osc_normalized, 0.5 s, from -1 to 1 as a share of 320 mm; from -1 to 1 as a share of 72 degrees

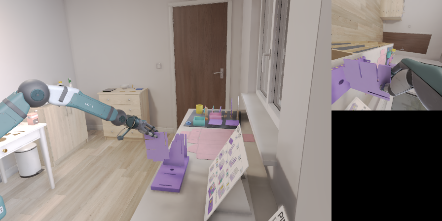R 675 -482 221, 13 -77 -63, 99 16 2, 0, tips 16 40 124, 21 54 125, 4 53 125. Base. Camera -390 -777 669, 94 21 -28, 20 -98 -5

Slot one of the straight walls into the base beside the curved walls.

[-0.085, -0.179, -0.137, -0.015, 0.008, -0.053, 1.00, 0.000, 0.000, 0.000, 0.000, 0.000, 0.000, 0.000, 0.000, 0.000, 0.000, 0.000, 0.000]
